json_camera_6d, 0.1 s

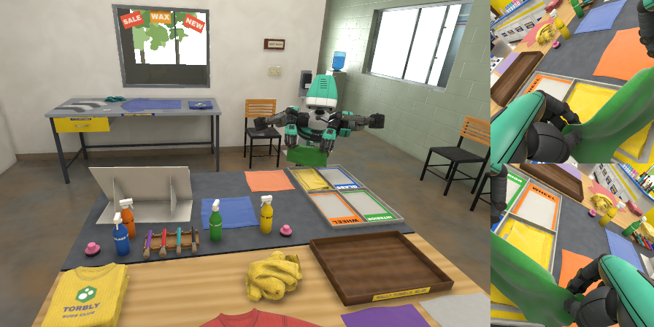R 305 -110 1809, 3 93 37, -13 38 -92, 2, tips 13 43 122, 21 58 126, 5 61 126, -13 52 122, -28 54 109. L 481 -83 1765, -11 90 42, 42 -34 84, 0, tips 19 -48 121, 25 -60 126, 4 -55 124, -12 -53 122, -28 -54 109. Base. Camera 806, 4 -91 -41
{"right": {"position": [0.305, -0.110, 1.809], "rotation": [0.991, 0.019, -0.129, -0.127, 0.375, -0.918], "gripper": 0.002, "thumb": [0.013, 0.043, 0.122], "index": [0.021, 0.058, 0.126], "middle": [0.005, 0.061, 0.126], "ring": [-0.013, 0.052, 0.122], "little": [-0.028, 0.054, 0.109]}, "left": {"position": [0.481, -0.083, 1.765], "rotation": [-0.900, -0.267, 0.344, 0.422, -0.340, 0.840], "gripper": 0.000, "thumb": [0.019, -0.048, 0.121], "index": [0.025, -0.060, 0.126], "middle": [0.004, -0.055, 0.124], "ring": [-0.012, -0.053, 0.122], "little": [-0.028, -0.054, 0.109]}, "base": [0.000, 0.000, 0.000]}

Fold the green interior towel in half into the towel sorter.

{"right": {"position": [0.305, -0.110, 1.809], "rotation": [0.991, 0.022, -0.130, -0.128, 0.376, -0.918], "gripper": 0.000, "thumb": [0.021, 0.079, 0.100], "index": [0.020, 0.033, 0.114], "middle": [0.005, 0.047, 0.120], "ring": [-0.013, 0.051, 0.122], "little": [-0.028, 0.055, 0.109]}, "left": {"position": [0.482, -0.083, 1.765], "rotation": [-0.900, -0.267, 0.344, 0.422, -0.340, 0.840], "gripper": 0.000, "thumb": [0.021, -0.078, 0.101], "index": [0.019, -0.035, 0.115], "middle": [0.005, -0.046, 0.120], "ring": [-0.012, -0.053, 0.122], "little": [-0.028, -0.055, 0.109]}, "base": [-0.005, 0.038, -0.057]}
